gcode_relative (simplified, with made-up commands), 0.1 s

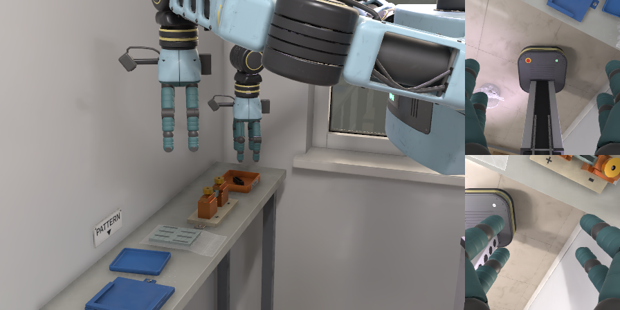R 333 -440 189, 0 -1 -100, 1 -100 1, 69, tips 18 -43 131, 19 42 131, -19 43 131, -19 -43 131. L 484 2 360, 0 0 -100, 0 -100 0, 112, tips 19 66 131, 19 -66 131, -19 -66 131, -19 66 131. Base. Camera 478 938 618, -8 -95 -30, -100 8 1

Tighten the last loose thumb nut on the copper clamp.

T1 G91 G1 X-5.4 Y2.7 Z1.8 A0.0 B0.0 C0.0 S69.6
